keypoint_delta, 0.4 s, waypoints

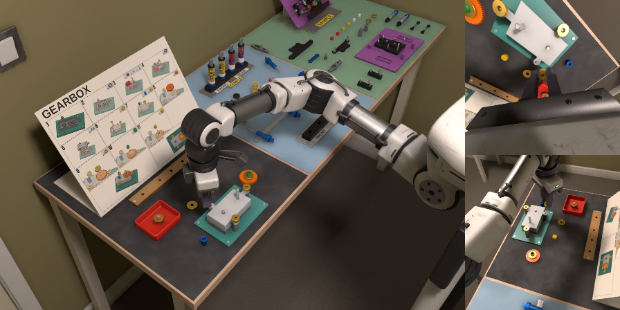R -64 868 731, 0 100 0, 22 0 -98, 17. Camera 952, 0 70 71, 100 0 0

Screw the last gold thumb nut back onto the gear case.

R511498511497499490501499510
